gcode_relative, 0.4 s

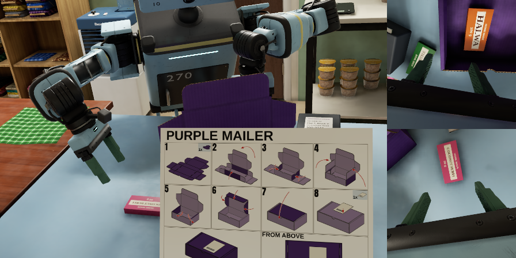R 683 -299 118, 15 37 -92, 92 -40 -1, 85. L 549 104 121, 1 0 -100, -20 -98 -1, 69. Base. Camera 1641 -196 695, -88 10 -47, 17 98 -10

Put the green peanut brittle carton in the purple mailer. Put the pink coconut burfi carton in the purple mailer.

T2 G91 G1 X-51.0 Y72.0 Z1.2 A0.0 B0.1 C-12.5 S69.3
